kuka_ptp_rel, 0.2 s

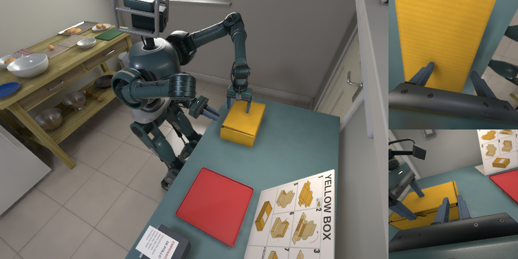R joints 112 6 -130 143 -152 111 146, 395 -79 127, 96 -3 -27, -3 -100 -1, 20. L joints 115 17 -118 94 -68 70 -22, 460 52 93, 2 2 -100, -100 -1 -2, 88. Torso joints 371. Base. Camera 649 -699 755, -36 58 -73, 89 46 -7

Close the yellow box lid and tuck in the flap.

L: PTP_REL {A1 -0.46, A2 -0.08, A3 -0.27, A4 0.34, A5 -0.54, A6 -0.58, A7 0.46}
L: GRIP(87.8)
